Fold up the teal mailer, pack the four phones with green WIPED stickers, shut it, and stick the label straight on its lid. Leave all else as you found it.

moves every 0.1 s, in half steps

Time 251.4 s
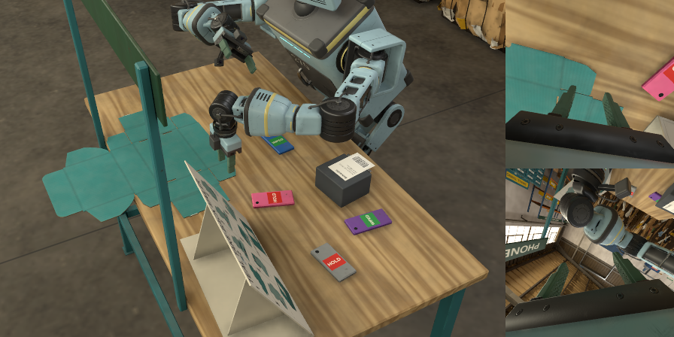C540 R485710615526499403567572517082e433729732 L472783587497600506550507414050e548726566

R516452513449480583500
R517466517450482584500
R518478522450482587495
R519492526451482586500
R516504526457484581500
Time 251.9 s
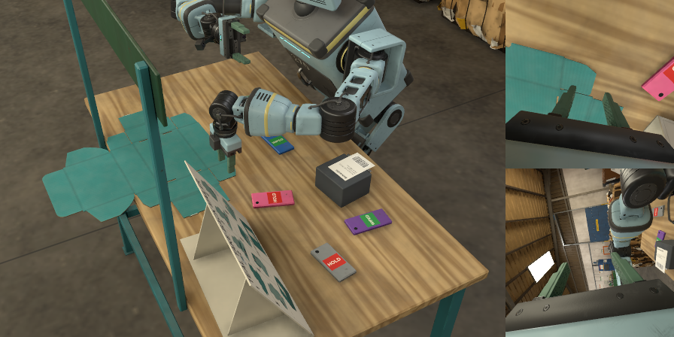C540 R490702620550486415493598480077e433721737 L472783587497600506550507414050e548726565

R511508517473490550500
R504502505491496518500
hold
hold
R504514512482492535497
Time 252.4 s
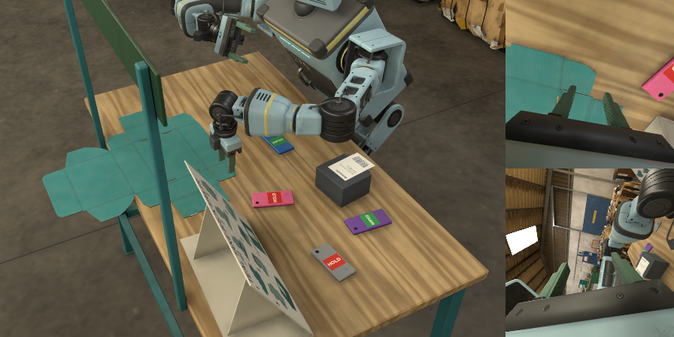C540 R491703622557488419473591468077e433719738 L472783587497600506550507414050e548726565

R507530525464482573494
R502544532458478588500
R494556531459478590497
R485566530462474590500
R474574531466472592496
